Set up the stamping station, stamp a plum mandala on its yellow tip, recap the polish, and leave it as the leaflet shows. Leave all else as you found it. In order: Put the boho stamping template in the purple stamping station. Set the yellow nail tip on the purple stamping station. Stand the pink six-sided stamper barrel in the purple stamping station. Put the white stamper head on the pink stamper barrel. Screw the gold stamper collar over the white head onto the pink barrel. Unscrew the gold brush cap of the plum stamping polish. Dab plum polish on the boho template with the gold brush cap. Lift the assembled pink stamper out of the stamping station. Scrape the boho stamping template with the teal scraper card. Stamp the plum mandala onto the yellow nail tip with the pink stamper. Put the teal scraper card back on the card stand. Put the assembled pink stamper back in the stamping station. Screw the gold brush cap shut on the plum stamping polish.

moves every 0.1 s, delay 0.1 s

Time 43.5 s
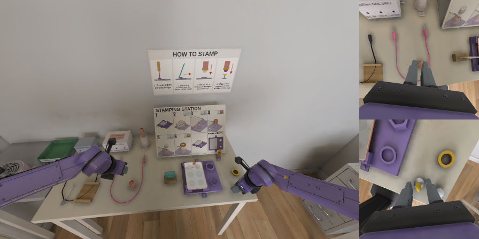C539 R568667323484597520579500561036e630583255 L437639330508591540598500481014e370577253

R499500500500500500473
R500500500e500505498
Re500504499
hold
R500499500
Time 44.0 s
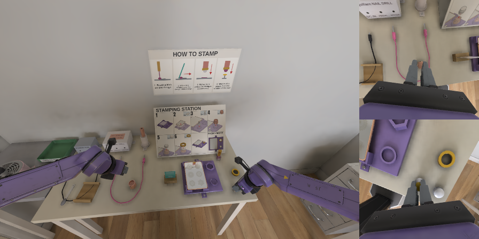C539 R568666323484597520579500561011e630583255 L437639330508591540598500481014e370577253

R500493500
R500486500
R500480500
R500480500
R500485500
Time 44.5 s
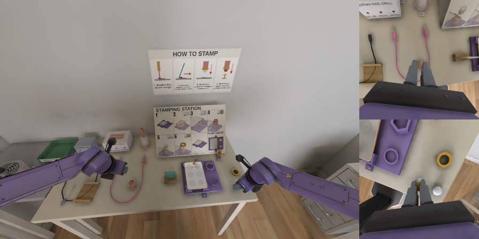C539 R568662323484597520579500561011e631582254 L437639330508591540598500481014e370577253

hold
R500498500
hold
hold
R496498501500503500500
R490496503500508500500
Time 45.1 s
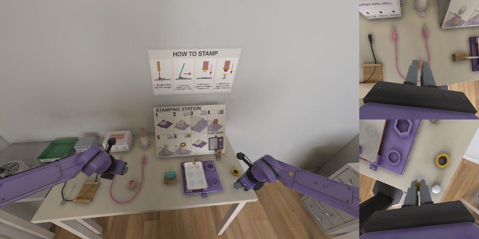C539 R568659323484597520579500561011e631582253 L437639330508591540598500481014e370577253

R479494507500516500500
R469494510500524500500
R460494512500530500500
R456496512500533500500
R456497512501529500500e471508546
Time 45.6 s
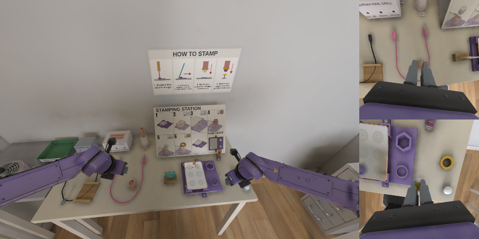C539 R557657327491597524594500534011e627582262 L437639330508591540598500481014e370577253

R460499511500522500500
R472503507500513500500
R485507504
R495508501
R499505500
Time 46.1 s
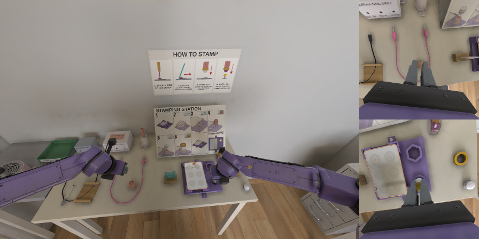C539 R543658330498597526600500509011e617585278 L437639329508591540598500481014e370577253

hold
R500501500
hold
hold
hold
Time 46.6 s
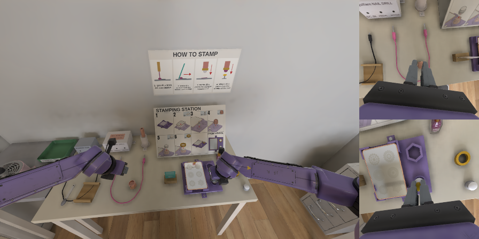C539 R543659330497597526600500509011e616586278 L437639330508591540598500481014e370577253

R500501500500500505500
R500502501500500510500
R501503501499500514500
R501504501499499515500
R500504500499499514500
R499505500499500512500
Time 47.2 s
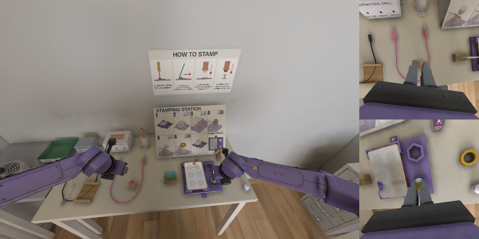C539 R543660331484596525599514509011e620587273 L437639330508591540598500481014e370577253

R499505500499500508500
R500505500
R502504500
R504503500
R505501500
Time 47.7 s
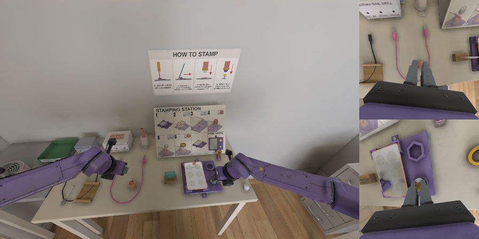C539 R543662331473593523596525510011e623589269 L437639330508591540598500481014e370577253

R506501501
R504500501500500498500
R503500501501500495500
R501501500501500490500
R500501500501500487500
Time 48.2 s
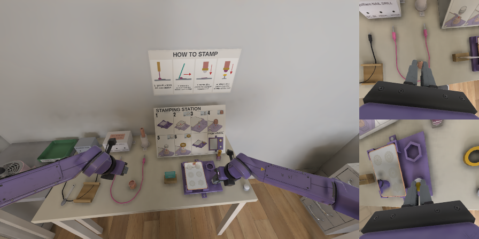C539 R545663331475594523597523510011e623589269 L437639330508591540598500481014e370577253

R500502500501501484500 L501500500
R499502500502501484500
R499502500502501487500 L501500500
R499501500501500491500
R499501500500500495500
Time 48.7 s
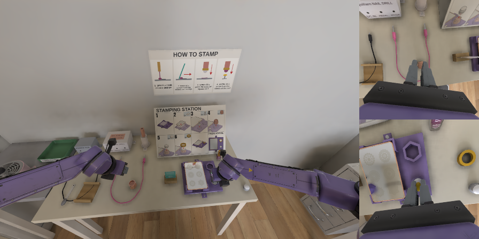C539 R544664331496596526600502509011e617587277 L437639330508591540598500481014e370577253

R499501500
hold
R499501500
hold
hold
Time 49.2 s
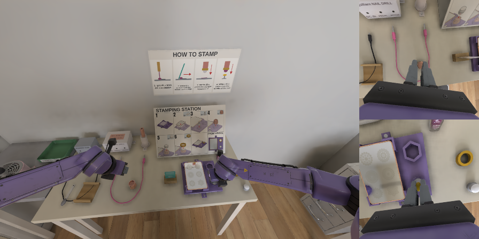C539 R544664331500597526600497509011e615587280 L437639330508591540598500481014e370577253

R499501500500500500516
hold
hold
hold
R500496499 L501500497500498500500
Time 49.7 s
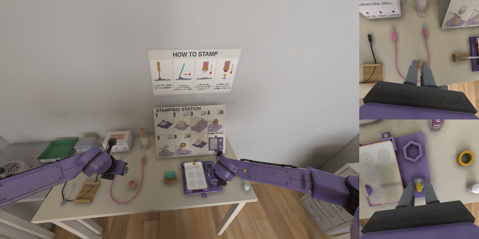C539 R543664331500597526600497509027e615587280 L437639330508591540598500481014e370577253

R500490499 L504501493500495500500
R501479499501499500500 L507510488501490500500
R503467499502498501500 L510523484501483500500
R509458499504496502500 L509534483501480500540
R518453500507493503500 L507538488501481500500
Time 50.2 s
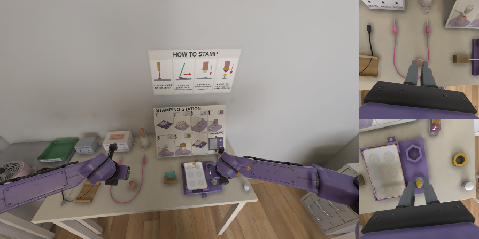C539 R544656331499596528599498511027e616584279 L439644325502591542600500495017e371578254

R528456501510492503500 L504534493501487500500
R537463502510492503500 L502525497
R537476501508493503500 L501515498
R531487500 L500507499
R519495500
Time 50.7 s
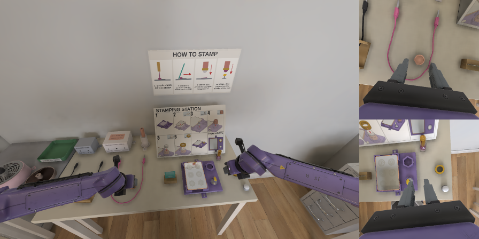C539 R557640331491592539598500522027e628579262 L441656323496591542599500510054e373582260

L499501501
R503500501
hold
hold
hold
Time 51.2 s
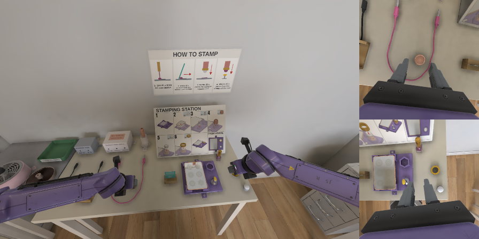C539 R561639331490591540597500523027e630578256 L441657323496591542600500510054e373582260

hold
L500500500500503500500
L499500500500507500500e497502493
L499500500500516500500
L498501500500522500500
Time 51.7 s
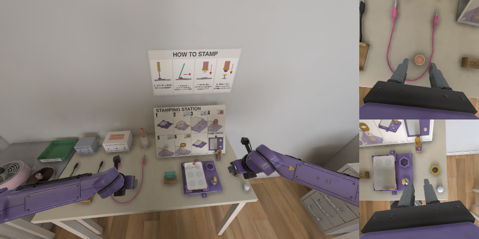C539 R561639331491591540597500522027e630578256 L440657323498591542600500505054e373582259

L498504500500526500500
L498508501500525500500
L500515505500518500500
L502521509
L503523510
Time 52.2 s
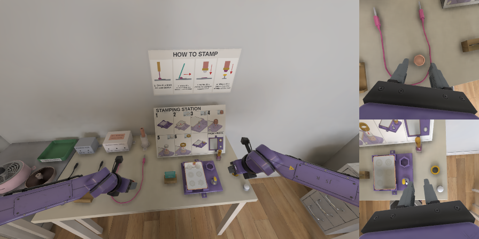C539 R561639331491591540597500522027e630578256 L440660324512591541596500471054e370582254

L503520508
L502512505
L501506502500500500474
hold
hold
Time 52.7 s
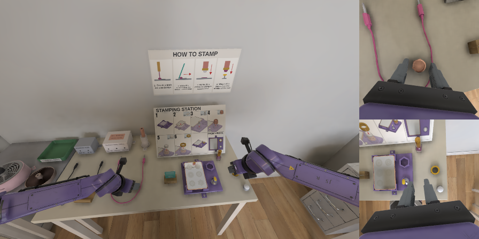C539 R561639331491591540597500522027e630578256 L441667327512591540596500471039e372584258

hold
L500499501
L500493500
L500485500
L500480500
R500500499 L500480500
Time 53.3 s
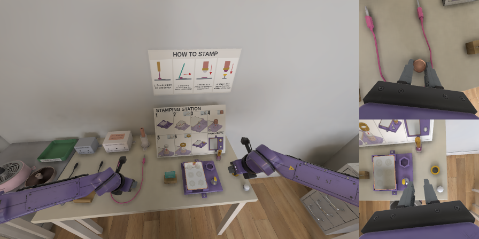C539 R561639331491591540597500522027e630578256 L441664327512591540596500471031e372583258

L500486500
L500493500
L500498500
hold
hold
L505496498500501500500
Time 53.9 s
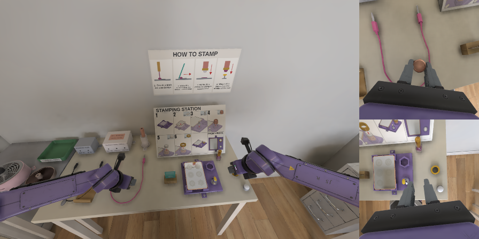C539 R561639331491591540597500522027e630578256 L441659327512591540596500471031e371582256

L513491495500502500500
L527484491500505500500
L539481487500507500500e508501517
L549480483500509500500e512499525
L555483481500509500500e517500532
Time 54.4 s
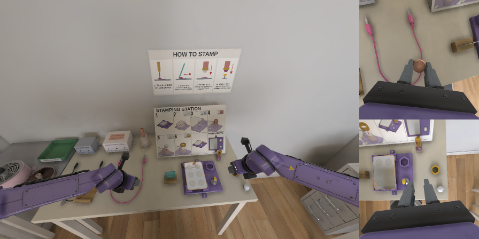C539 R561639331491591540597500522027e630578256 L449655324514591540594500466031e373581260

L558487480500509500500e522498538
L559490480500509500500e529498542
L559492480500510500500e533499542
L559494479500510500500
L557495480500509499500
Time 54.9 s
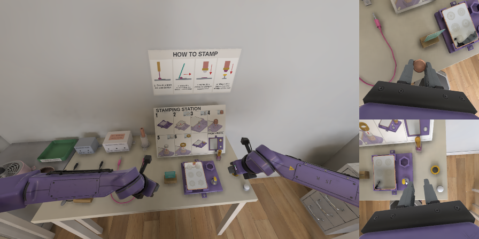C539 R561639331491591540597500522027e630578256 L474649316519591537588501453031e384580276

L554497481500508499500
L542498485
L530499489
L515500494500501500500
hold
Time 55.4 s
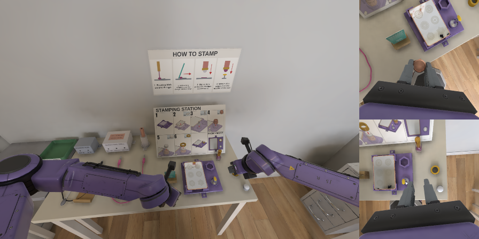C539 R561639331491591540597500522027e630578256 L495647308523591535583500445031e400581290

hold
hold
B502500495
B510500483
B520499466
